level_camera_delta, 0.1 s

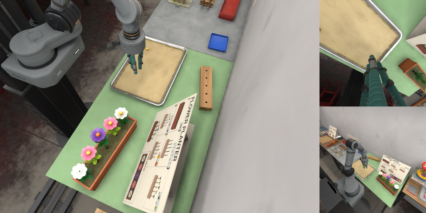R -91 734 605, 0 100 -1, 84 0 -54, 26. Base. Camera 871, 3 88 48, 100 -3 0

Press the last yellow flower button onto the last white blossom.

R509516551501508500500 B500500500
